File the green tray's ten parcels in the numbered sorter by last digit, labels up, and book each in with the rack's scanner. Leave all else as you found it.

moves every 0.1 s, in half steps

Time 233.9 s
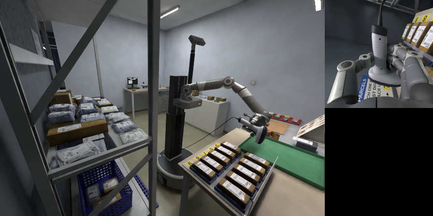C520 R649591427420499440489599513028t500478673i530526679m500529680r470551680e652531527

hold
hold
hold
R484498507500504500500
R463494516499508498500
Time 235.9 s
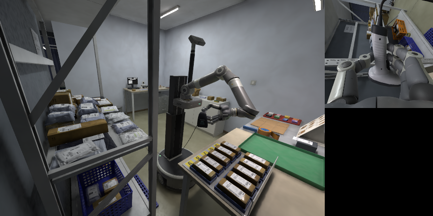C520 R580582458410520540521598499028t500478673i530526680m500529680r470551680e627510509

R416488532496544491500e435476467
R413488536496542491500
R409486538496542491500
R409486538497542493500
R406486539497540493500
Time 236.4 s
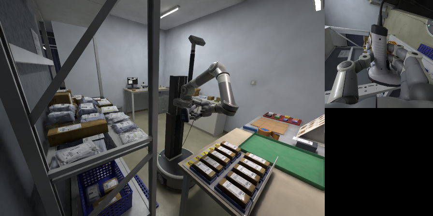C520 R556579469436528571526596486028t500478673i530526680m500529680r470551680e609504501

R404488540497538493500
R406488539497534493500
R416488537497528493500
R429490531498520495500
R449492522499512498500
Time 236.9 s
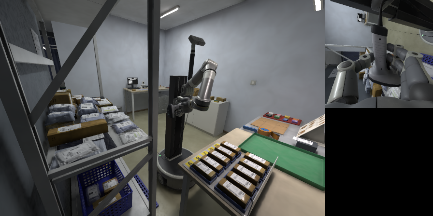C520 R531576480463533587526593475028t500478673i530526679m500529680r470551680e591500497

R467494514500508500500
R485496506
hold
hold
hold
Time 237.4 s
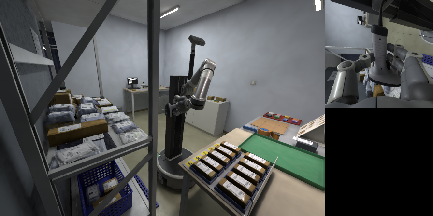C520 R528576482465533587526593475028t500478673i530526680m500529680r470551680e588499496

hold
hold
hold
hold
hold
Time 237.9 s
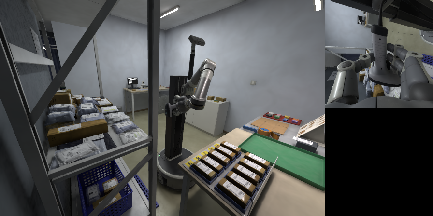C520 R528576482465533587526593475028t500478673i530526680m500529680r470551680e589499496

hold
hold
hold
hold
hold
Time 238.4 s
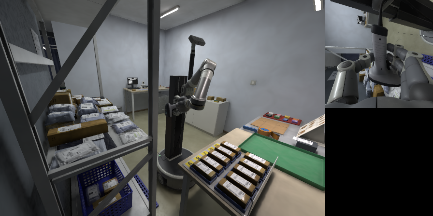C520 R528576482465533587526593475028t500478673i530526679m500529680r470551680e589499496

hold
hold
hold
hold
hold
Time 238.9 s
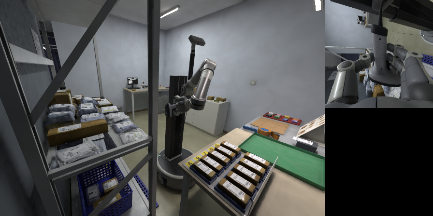C520 R528576482465533587526593475028t500478673i530526679m500529680r470551680e589499496

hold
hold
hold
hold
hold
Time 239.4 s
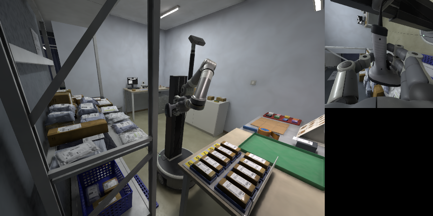C520 R528576482465533587526593475028t500478673i530526679m500529680r470551680e589499496

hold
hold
B498500500
B493500501
B488500501
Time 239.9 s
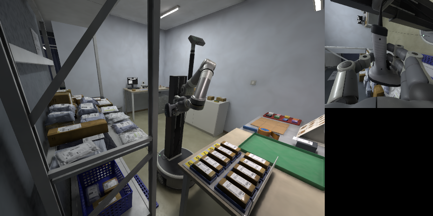C520 R528576482465533587526593475028t500478673i530526680m500529680r470551680e588499497

B482500502
B476500502
B470500503
B465500503
B460500504
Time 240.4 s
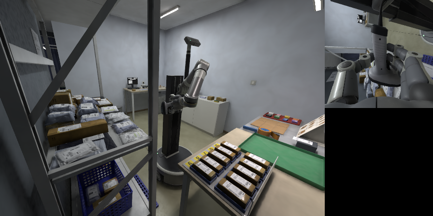C520 R520576494464533587526593475028t500478673i530526679m500529680r470551680e580499509

B455500504
B450500504
B446500505
B443500505
B439500505
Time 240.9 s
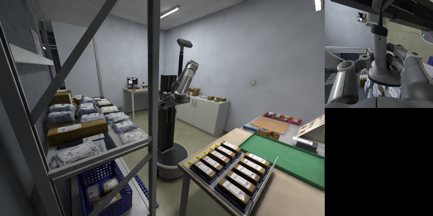C520 R503576520462533586526593476028t500478673i530526679m500529680r470551680e565499533

B436500506
B433499507
B432499506
B431500504
B429500504
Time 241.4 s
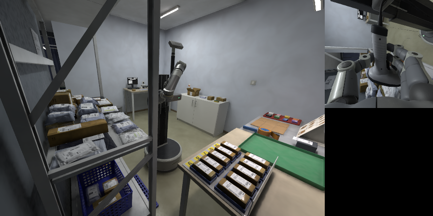C520 R482576549461533586527593476028t500478673i530526679m500529680r470551680e544499564

B428499507
B429499507
B429500505
B430500504
R498500501 B431500506
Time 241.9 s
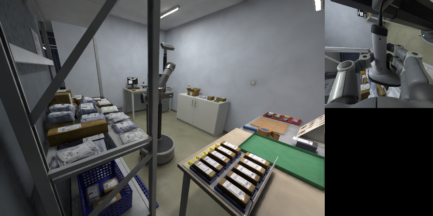C520 R460576580459533585528593477028t500478673i530526679m500529680r470551680e522499596

B433499506
B436499506
B438500504
B442500503
B445500505
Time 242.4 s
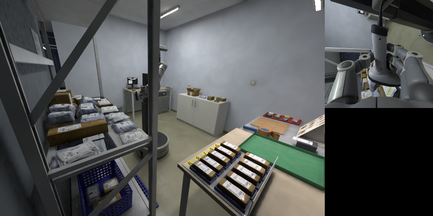C520 R440576606457533584528593477028t500478673i530526680m500529680r470551680e501499624

B449500505
B454500504
B459500504
B464500503
B468500503
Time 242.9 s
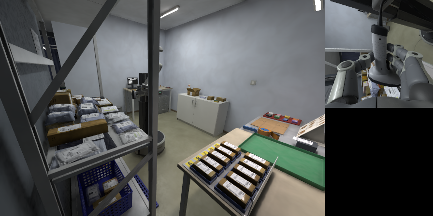C520 R426576624456533583528593478028t500478673i530526679m500529680r470551680e486499643

B474500503
B480500502
B486500501
B492500500
B496500499
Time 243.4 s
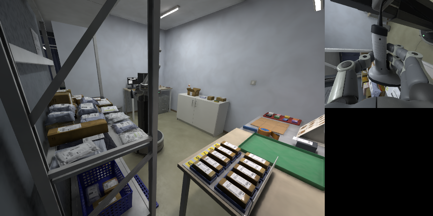C520 R421576630455533583529593478028t500478673i530526679m500529680r470551680e480499651

B493500498
B484500495
B473500493
B462500490
B454500488
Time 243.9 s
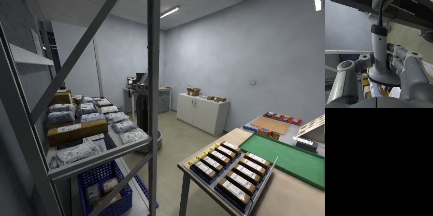C520 R409576641457533584528593477028t500478673i530526679m500529680r470551680e470499659

B448500486
B442501484
B438501483
B435501484
B434501483
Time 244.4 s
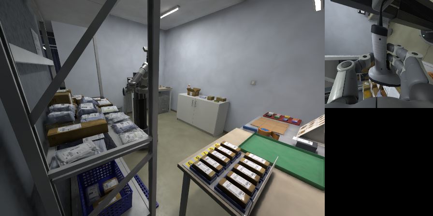C520 R382576670463533587526593475028t500478673i530526679m500529680r470551680e445499683

B436501483
B440501485
B445501486
B452500488
B459500490
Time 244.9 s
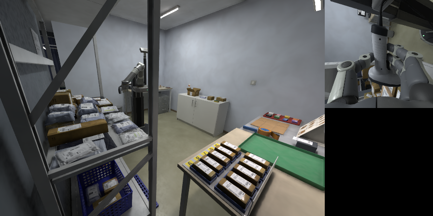C520 R360576695467533588525593474028t500478673i530526680m500529680r470551680e421499708

B469500491
B479500494
B489500497
hold
hold
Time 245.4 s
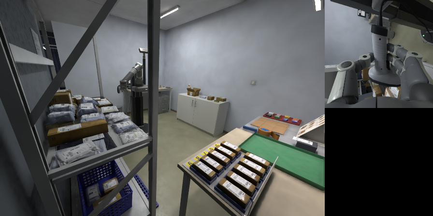C520 R353576705469534589525593474028t500478673i530526680m500529680r470551680e414499716

hold
hold
hold
hold
hold
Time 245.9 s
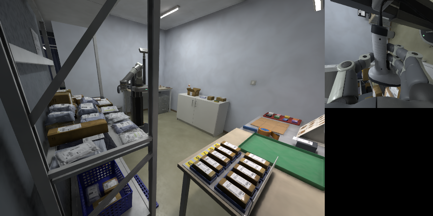C520 R353576704469533589525593474028t500478673i530526680m500529680r470551680e414499716

hold
hold
hold
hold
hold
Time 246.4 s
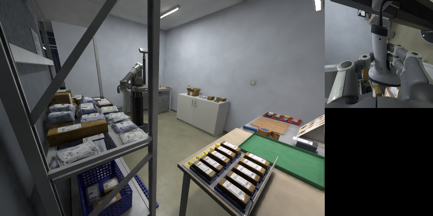C520 R353576704469533589525593474028t500478673i530526680m500529680r470551680e414499716

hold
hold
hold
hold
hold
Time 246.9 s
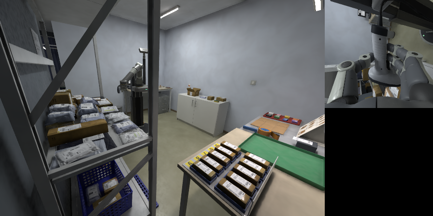C520 R353576704469533589525593474028t500478673i530526680m500529680r470551680e414499716

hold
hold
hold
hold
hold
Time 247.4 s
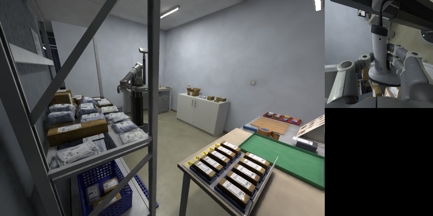C520 R353576704469533589525593474028t500478673i530526679m500529680r470551680e414499716

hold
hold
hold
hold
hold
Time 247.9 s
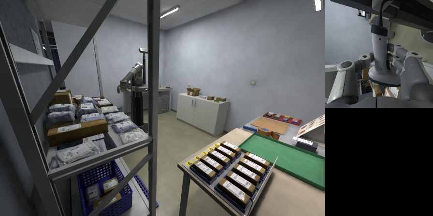C520 R353576704469533589525593474028t500478673i530526680m500529680r470551680e414499716

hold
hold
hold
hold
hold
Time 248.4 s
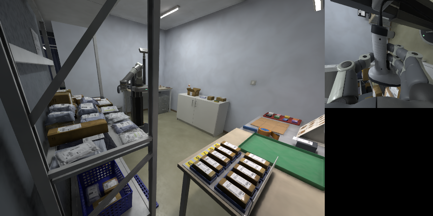C520 R353576704469533589525593474028t500478673i530526680m500529680r470551680e414499716

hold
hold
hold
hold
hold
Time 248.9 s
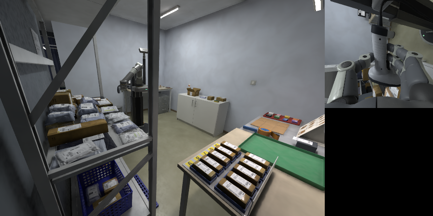C520 R353576704469533589525593474028t500478673i530526680m500529680r470551680e414499716

R486500502
R469502503
R449504503
R434506505
R433506506
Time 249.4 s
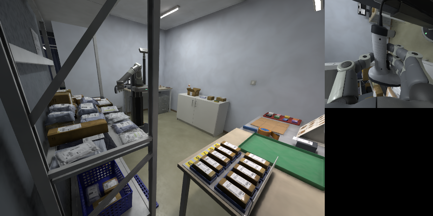C520 R341577705469533589525593474028t500478673i530526679m500529680r470551680e409501714

R441504504
R458502503
R475500502
R487500501
hold
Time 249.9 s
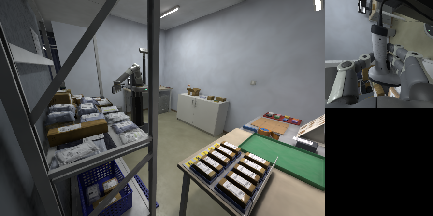C520 R332578706469533589525593474028t500478673i530526680m500529680r470551680e404503712

hold
hold
hold
hold
hold
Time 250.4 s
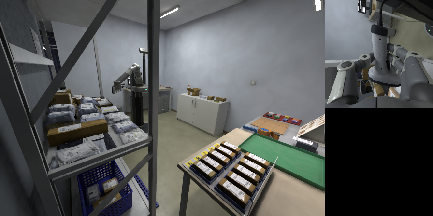C520 R332578706469533589525593474028t500478673i530526680m500529680r470551680e404503712

hold
hold
hold
hold
hold
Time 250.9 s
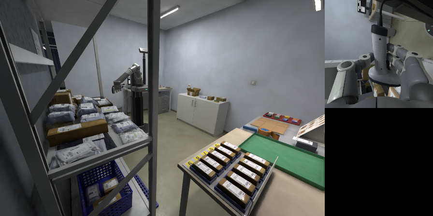C520 R332578706469533589525593474028t500478673i530526679m500529680r470551680e404503712

hold
hold
hold
R498498501
R481500502495500498500
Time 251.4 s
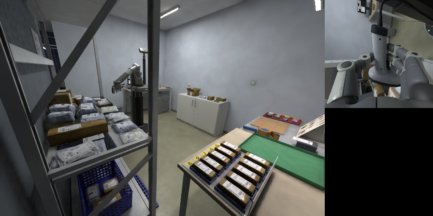C520 R332578706469534589525593473028t500478673i530526679m500529680r470551680e404503712

R460502502489498496500
R434502505481494491500
R413504505473492488500
R406504509466492487500
R404504509460492483500
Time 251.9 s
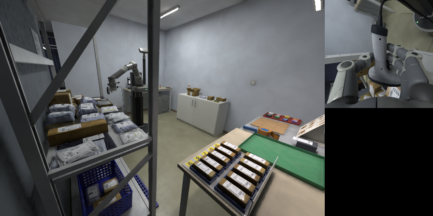C520 R310580707469557577536581454028t500478673i530526680m500529680r470551680e392496717

R408502510457490482500
R413502510458488484500
R416504508458490484500
R419506509457490482500
R417506510455490483500
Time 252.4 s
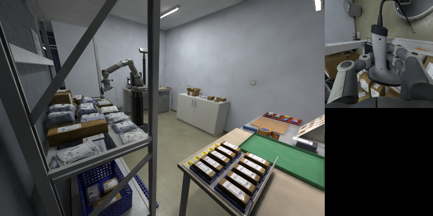C520 R288582708476583550551555434028t500478673i530526679m500529680r470551680e375485732

R418506512456490484500
R414506514456488484500
R411508515458488484500
R405512518458490484500
R400518520459492485500
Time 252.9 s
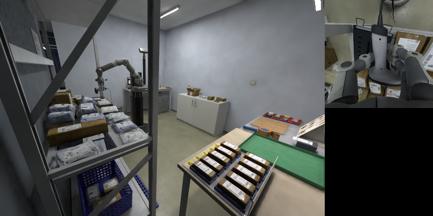C520 R264585711488598513564517425028t500478673i530526679m500529680r470551680e355485746

R399524524464492487500
R404530529472492491500
R413542536482496495500
R427554543
R448568551
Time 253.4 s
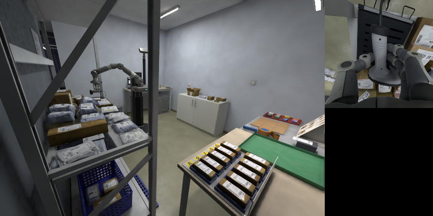C520 R238598721496600492567497426028t500478673i530526679m500529680r470551680e332499755

R468574551
R484572538
R495562518
R500546504
R502532499
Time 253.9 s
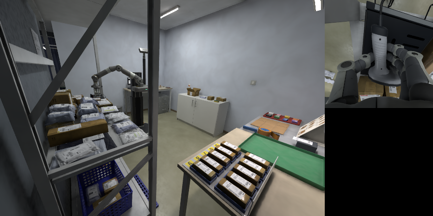C520 R234615728496600492567497426028t500478673i530526679m500529680r470551680e325506757

R502524499
R500520500
hold
hold
R503502501
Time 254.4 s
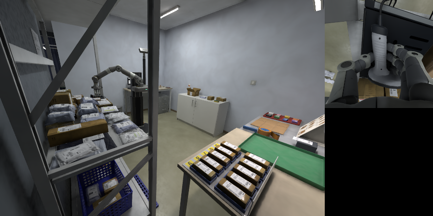C520 R234618728496600491567496426028t500478673i530526680m500529680r470551680e324508757

hold
hold
hold
R500502500t500511496i500490497m500490498r500499500
Rt500499500i500499500m500499500r500499500
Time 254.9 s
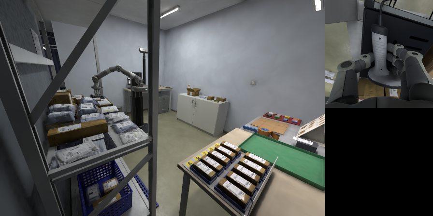C520 R234618728495599491567496426028t500478674i530526680m500529680r470550680e324507757

Rt500498500i500501500m500501500r500502500
Rt500498500i500503500m500503500r500504500
Rt500497500i500504500m500504500r500505500
Rt500488501i500511499m500511499r500509500
R500500500t500479501i500517498m500515498r500513498
